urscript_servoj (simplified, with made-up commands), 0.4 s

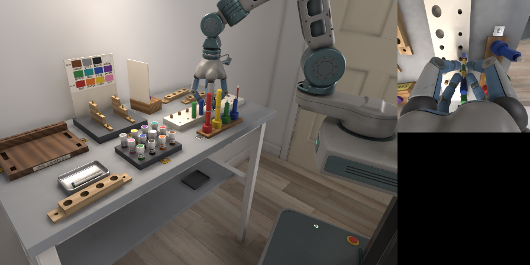R joints 6 -21 14 116 0 50 -106, 553 73 59, 0 0 -100, -52 85 0, 24, tips 0 -22 158, 22 0 157, 0 22 157, -22 0 158. Torso joints 499. Base. Camera 173 850 408, 41 -77 -48, -87 -49 4
servoj([0.1033, -0.3737, 0.2400, 2.0264, 0.0028, 0.8747, -1.8517])
rq_move(216)
set_thumb([0.000, -0.022, 0.158])
set_index([0.022, 0.000, 0.157])
set_middle([0.000, 0.022, 0.157])
set_ring([-0.022, 0.000, 0.158])
set_torso([0.499])
set_base([0.000, 0.000, 0.0000])

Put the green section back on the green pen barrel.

servoj([0.1037, -0.3746, 0.2424, 2.0297, 0.0032, 0.8679, -1.8515])
rq_move(228)
set_thumb([0.000, -0.016, 0.158])
set_index([0.017, 0.000, 0.157])
set_middle([0.000, 0.017, 0.157])
set_ring([-0.017, 0.000, 0.158])
set_base([0.000, 0.000, -0.0002])
